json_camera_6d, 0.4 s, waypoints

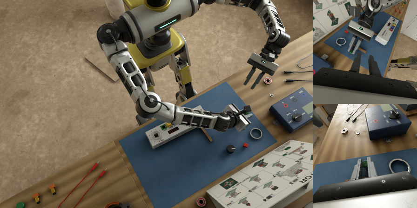R 398 43 1160, 72 -13 68, 53 73 -43, 15. L 389 -81 1107, -43 84 34, -77 -54 35, 22. Base. Camera 1958, -9 -46 -89
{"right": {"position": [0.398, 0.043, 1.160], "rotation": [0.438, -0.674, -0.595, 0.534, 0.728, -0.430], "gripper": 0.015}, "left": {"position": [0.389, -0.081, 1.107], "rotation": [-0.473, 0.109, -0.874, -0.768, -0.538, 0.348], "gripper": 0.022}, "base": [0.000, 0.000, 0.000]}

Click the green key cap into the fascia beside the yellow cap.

{"right": {"position": [0.396, 0.036, 1.147], "rotation": [0.439, -0.673, -0.595, 0.534, 0.728, -0.430], "gripper": 0.000}, "left": {"position": [0.389, -0.081, 1.107], "rotation": [-0.473, 0.109, -0.874, -0.768, -0.538, 0.348], "gripper": 0.022}, "base": [0.000, 0.000, 0.000]}
